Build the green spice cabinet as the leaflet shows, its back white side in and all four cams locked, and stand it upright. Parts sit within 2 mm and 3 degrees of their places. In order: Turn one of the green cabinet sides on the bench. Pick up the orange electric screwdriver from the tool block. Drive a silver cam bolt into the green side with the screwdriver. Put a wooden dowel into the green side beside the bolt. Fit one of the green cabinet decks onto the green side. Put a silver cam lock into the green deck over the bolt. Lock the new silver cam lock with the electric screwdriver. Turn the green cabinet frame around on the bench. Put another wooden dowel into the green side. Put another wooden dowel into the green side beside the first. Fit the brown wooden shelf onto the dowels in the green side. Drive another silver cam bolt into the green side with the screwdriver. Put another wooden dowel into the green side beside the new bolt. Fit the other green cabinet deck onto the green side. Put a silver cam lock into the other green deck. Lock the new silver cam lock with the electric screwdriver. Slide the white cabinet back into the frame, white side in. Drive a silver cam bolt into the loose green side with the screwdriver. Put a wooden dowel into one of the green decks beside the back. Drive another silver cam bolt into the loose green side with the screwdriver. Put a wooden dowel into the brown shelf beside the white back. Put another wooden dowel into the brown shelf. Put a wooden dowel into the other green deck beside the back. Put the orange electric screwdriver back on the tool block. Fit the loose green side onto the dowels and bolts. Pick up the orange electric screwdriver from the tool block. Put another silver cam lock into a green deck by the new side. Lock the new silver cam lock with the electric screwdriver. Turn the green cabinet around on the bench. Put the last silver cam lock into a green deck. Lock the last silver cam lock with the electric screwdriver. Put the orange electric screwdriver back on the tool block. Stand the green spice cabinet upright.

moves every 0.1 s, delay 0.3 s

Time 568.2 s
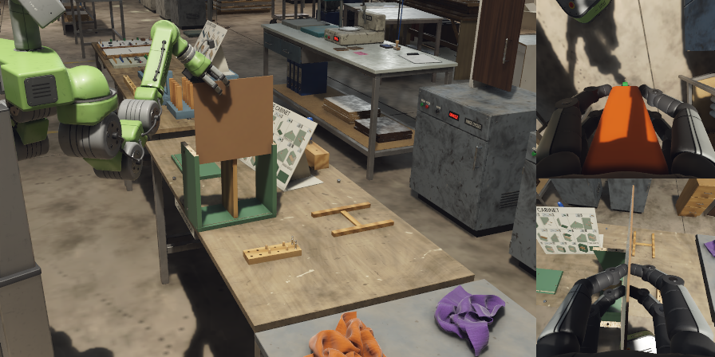C523 R459620735563572528547493412000t519498643i518511644m482507645r482495645e408621656 L234670757500600499400500494035t519524645i518474646m482475646r482526646e287635707

R500535497
R500535497
R500535498
R500536498
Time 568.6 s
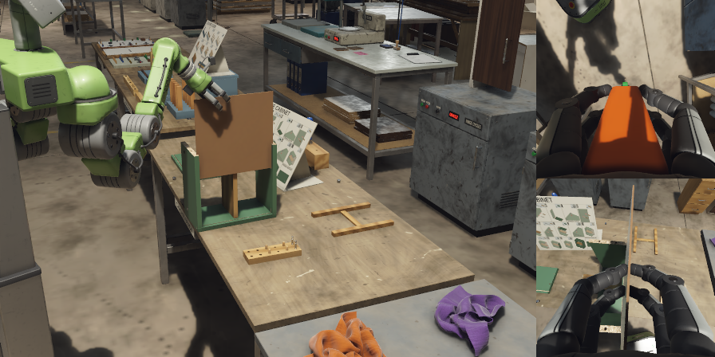C523 R459635735563572528547493412000t519498643i518511644m482507645r482495645e407632654 L234670757500600499400500494035t519524645i518474646m482475646r482526646e287635707

R500535498500500500500
R500535498
R500534497
R500534497
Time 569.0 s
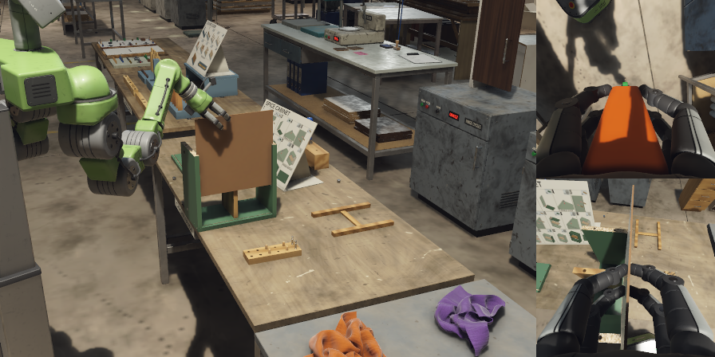C523 R459651735563572528547493412000t519498643i518511644m482507645r482495645e407643651 L234670757500600499400500494035t519524645i518474646m482475646r482526646e287635707

R500531498
R500528498
R500521497i500466478
R500515497
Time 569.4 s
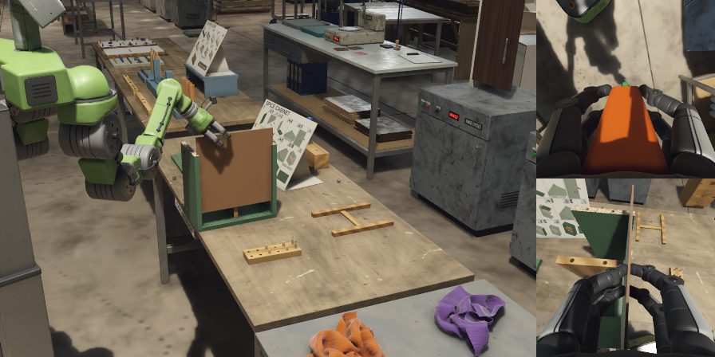C523 R459667735563573528547493412000t519498643i518511644m482507645r482495645e406652647 L234670757500600499400500494035t519524645i518474646m482475646r482526646e287635707

R500511498
R500507498
R500503498
hold
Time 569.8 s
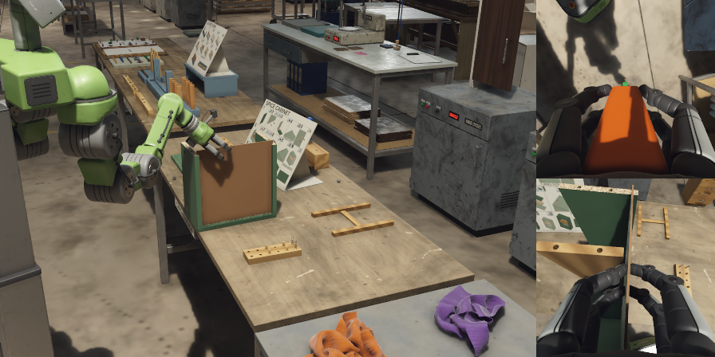C523 R459677735563573528547493412000t519498643i518511644m482507645r482495645e405657645 L234670757500600499400500494035t519524645i518474646m482475646r482526646e287635707

hold
hold
hold
hold
